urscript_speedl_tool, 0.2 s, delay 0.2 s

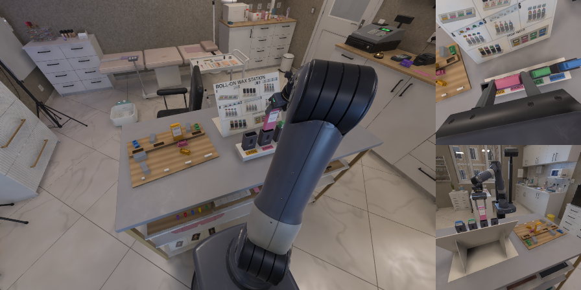R 252 445 618, -15 88 44, 95 0 33, 53. Base. Head -18 48. Camera 1575, 0 74 67, 100 0 0

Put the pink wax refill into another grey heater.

speedl(in_tool([-0.008, 0.008, 0.026, 0.00, 0.00, 0.00]), a=5)
rq_move(154)
set_base([0.000, 0.000, 0.00])
set_head([0.00, 0.00])
